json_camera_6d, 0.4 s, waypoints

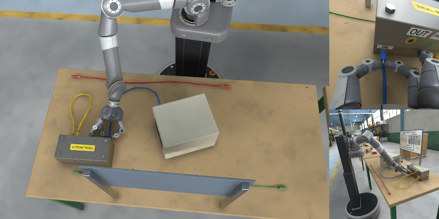R -293 141 1615, -18 93 31, -98 -16 -9, 2, tips 0 -15 159, 30 96 176, 0 10 162, -30 96 176. Base. Camera 2408, -3 -40 -91
{"arm": {"position": [-0.293, 0.141, 1.615], "rotation": [0.029, 0.320, -0.947, -0.983, -0.164, -0.086], "gripper": 0.002, "thumb": [0.000, -0.015, 0.159], "index": [0.030, 0.096, 0.176], "middle": [0.000, 0.010, 0.162], "ring": [-0.030, 0.096, 0.176]}, "base": [0.000, 0.000, 0.000]}

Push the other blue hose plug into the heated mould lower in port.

{"arm": {"position": [-0.293, 0.140, 1.615], "rotation": [0.035, 0.324, -0.945, -0.984, -0.155, -0.090], "gripper": 0.025, "thumb": [0.000, -0.025, 0.158], "index": [0.030, 0.124, 0.157], "middle": [0.000, 0.024, 0.160], "ring": [-0.030, 0.124, 0.157]}, "base": [0.000, 0.000, 0.001]}
